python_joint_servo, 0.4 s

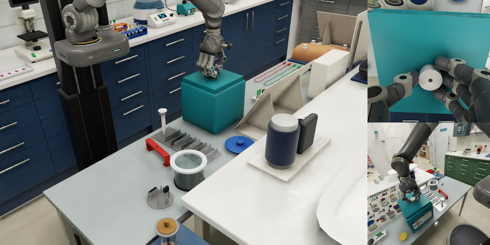R joints -23 45 35 98 -49 55 145, 430 434 257, 0 0 -100, 8 -100 0, 35, tips 0 -27 176, 30 19 177, 0 31 179, -30 20 177. Torso joints 918. Camera 1503 -563 868, -68 52 -52, 62 78 -4
arm.servo_j([-0.407, 0.786, 0.617, 1.719, -0.847, 0.964, 2.529])
arm.gripper.move(0.035)
arm.move_thumb(0.000, -0.027, 0.176)
arm.move_index(0.030, 0.019, 0.177)
arm.move_middle(0.000, 0.031, 0.179)
arm.move_ring(-0.030, 0.020, 0.177)
torso.move(0.918)

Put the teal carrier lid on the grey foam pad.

arm.servo_j([-0.407, 0.787, 0.618, 1.718, -0.846, 0.964, 2.528])
arm.gripper.move(0.044)
arm.move_thumb(0.000, -0.033, 0.176)
arm.move_index(0.030, 0.025, 0.177)
arm.move_middle(0.000, 0.036, 0.179)
arm.move_ring(-0.030, 0.025, 0.177)
